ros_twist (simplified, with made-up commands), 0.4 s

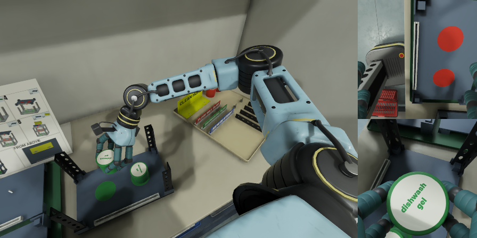R 444 -48 995, -6 64 -77, 100 8 -1, 43, tips 19 -29 131, 19 30 131, -19 30 131, -19 -29 131. L 333 399 1056, -1 -8 -100, 99 -17 0, 112, tips 19 66 131, 19 -66 131, -19 -66 131, -19 66 131. Base. Head -39 46. Camera 116 -50 1442, 54 -44 -72, -63 -78 0

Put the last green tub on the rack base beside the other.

right_twist: {linear: {x: -0.006, y: 0.066, z: -0.122}, angular: {x: 0.00, y: 0.01, z: 0.23}}
right_gripper: {position: 0.028}
right_thumb: {thumb_x: 0.000, thumb_y: 0.000, thumb_z: 0.000}
right_index: {index_x: 0.000, index_y: 0.000, index_z: 0.000}
right_middle: {middle_x: 0.000, middle_y: 0.000, middle_z: 0.000}
right_ring: {ring_x: 0.000, ring_y: 0.000, ring_z: 0.000}
left_twist: {linear: {x: 0.000, y: 0.001, z: 0.000}, angular: {x: 0.00, y: 0.00, z: 0.00}}
left_gripper: {position: 0.112}
left_thumb: {thumb_x: 0.000, thumb_y: 0.000, thumb_z: 0.000}
left_index: {index_x: 0.000, index_y: 0.000, index_z: 0.000}
left_middle: {middle_x: 0.000, middle_y: 0.000, middle_z: 0.000}
left_ring: {ring_x: 0.000, ring_y: 0.000, ring_z: 0.000}
cmd_vel: {linear: {x: 0.000, y: 0.000}, angular: {z: 0.000}}
head: {pan: 0.00, tilt: 0.00}
